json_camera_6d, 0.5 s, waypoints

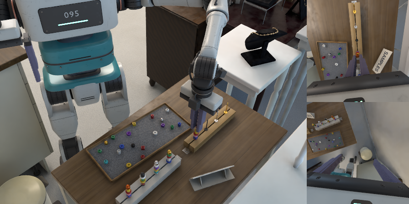R -378 -55 866, 0 70 72, -95 22 -21, 128. L 147 83 1121, 0 70 72, 76 47 -45, 12. Camera 966, 0 -70 -72
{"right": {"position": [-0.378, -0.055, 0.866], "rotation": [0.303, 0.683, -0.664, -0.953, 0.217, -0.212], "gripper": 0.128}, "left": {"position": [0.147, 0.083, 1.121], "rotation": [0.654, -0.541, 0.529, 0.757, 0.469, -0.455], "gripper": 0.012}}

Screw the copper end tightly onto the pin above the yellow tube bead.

{"right": {"position": [-0.378, -0.055, 0.866], "rotation": [0.289, 0.686, -0.668, -0.957, 0.207, -0.202], "gripper": 0.128}, "left": {"position": [0.147, 0.089, 1.126], "rotation": [0.654, -0.541, 0.528, 0.756, 0.470, -0.455], "gripper": 0.008}}
